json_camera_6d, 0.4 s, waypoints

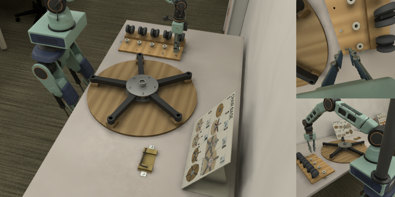R 163 -294 1808, -2 72 70, 25 -67 70, 26. Base. Camera 1116, 1 -71 -70
{"arm": {"position": [0.163, -0.294, 1.808], "rotation": [-0.967, -0.191, 0.168, 0.253, -0.670, 0.698], "gripper": 0.026}, "base": [0.000, 0.000, 0.000]}

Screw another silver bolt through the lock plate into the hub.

{"arm": {"position": [0.164, -0.284, 1.820], "rotation": [-0.967, -0.188, 0.174, 0.256, -0.673, 0.694], "gripper": 0.026}, "base": [0.001, 0.000, 0.000]}
